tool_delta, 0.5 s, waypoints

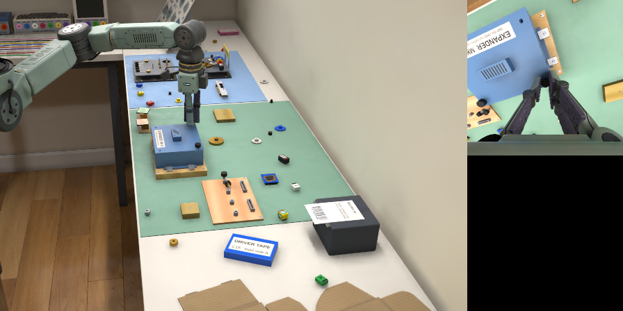R -108 708 1518, -1 100 0, 16 1 99, 13. Base. Camera 1578, 1 48 88, 100 -2 0

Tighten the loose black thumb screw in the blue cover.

R499499500500500493515 B500500500
